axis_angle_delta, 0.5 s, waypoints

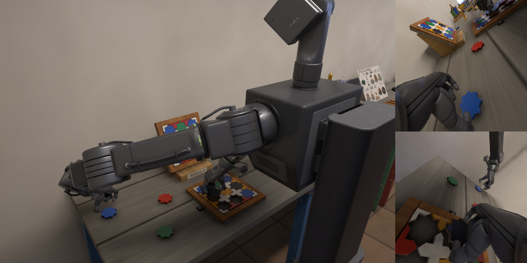R 324 61 47, 0 0 -100, 37 93 0, 27, tips 13 13 91, 13 68 91, 6 38 53, -8 35 47, -18 35 43. L 502 414 39, 0 0 -100, -42 91 0, 32, tips 13 -9 92, 13 -70 91, 5 -36 62, -9 -34 55, -18 -33 50. Base. Camera -315 619 695, 73 -55 -41, -60 -80 0

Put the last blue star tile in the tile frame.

right position: -0.1 -0.2 -1.8; rotation: 0.71 0.60 0.37 3.2; gripper: 1.2; thumb: 0.1 0.6 -0.1; index: 0.1 -0.6 -0.2; middle: 0.0 0.0 0.1; ring: 0.0 0.0 0.0; little: 0.1 -0.1 0.1
left position: 0.0 -0.2 -2.5; gripper: 3.5; thumb: 0.0 0.2 0.2; index: 0.0 -0.2 0.3; middle: 0.0 -0.1 -0.1; little: -0.1 0.0 -0.1
base: 0.0 0.0 0.0
